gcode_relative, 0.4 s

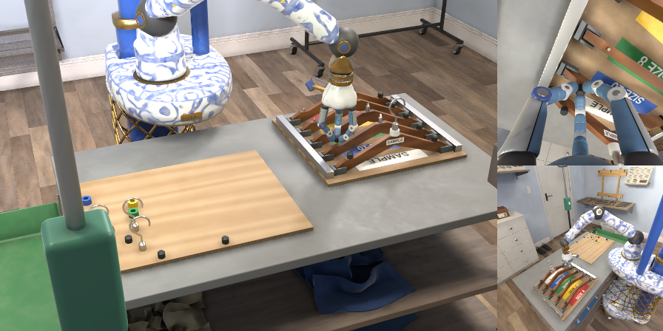R 452 361 75, 0 -2 -100, -1 100 -2, 11, tips 0 -12 146, 11 7 146, -13 8 146. Base. Camera 1873 -360 921, -82 28 -51, 33 94 -2

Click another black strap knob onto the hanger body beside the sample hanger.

G91 G1 X0.1 Y0.8 Z-7.7 A0.0 B0.0 C0.0 S0.0
